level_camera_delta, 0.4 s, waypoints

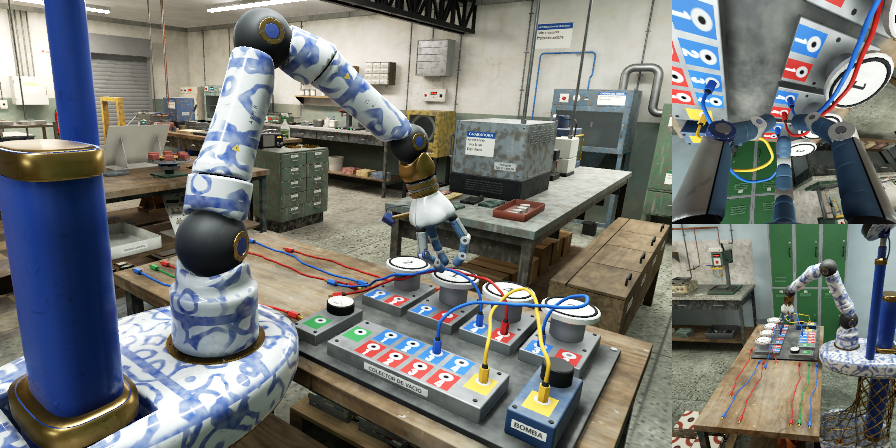R 233 324 918, 36 93 -3, 75 -27 60, 22, tips 0 -20 146, 16 9 145, -16 9 145. Base. Camera 1363, 1 26 96, 100 -3 0

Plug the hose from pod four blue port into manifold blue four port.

R450478571500525512499t500500501i502501501m498501501
